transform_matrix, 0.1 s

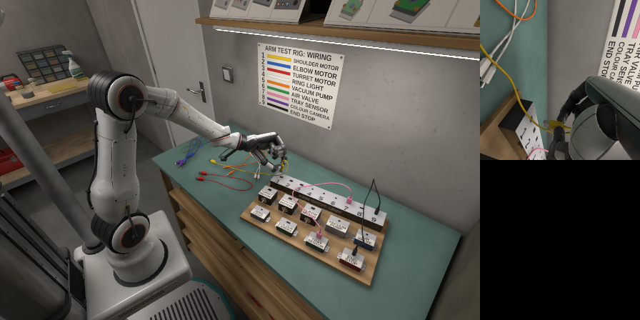R 669 29 113, 33 -77 -55, 93 37 3, 0, tips 25 53 154, 27 80 157, 9 64 89, -14 62 79, -31 60 72. Base. Camera 157 -546 731, 38 70 -60, 85 -52 -7
matrix: -0.176 0.929 0.327 0.669 0.519 0.370 -0.771 0.029 -0.836 0.035 -0.547 0.113; gripper: 0.000; thumb: 0.025 0.053 0.154; index: 0.027 0.080 0.157; middle: 0.009 0.064 0.089; ring: -0.014 0.062 0.079; little: -0.031 0.060 0.072
base: 0.000 0.000 0.000

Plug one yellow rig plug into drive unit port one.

matrix: -0.174 0.925 0.337 0.670 0.512 0.377 -0.772 0.028 -0.841 0.038 -0.539 0.097; thumb: 0.028 0.073 0.143; index: 0.030 0.060 0.145; little: -0.031 0.060 0.071
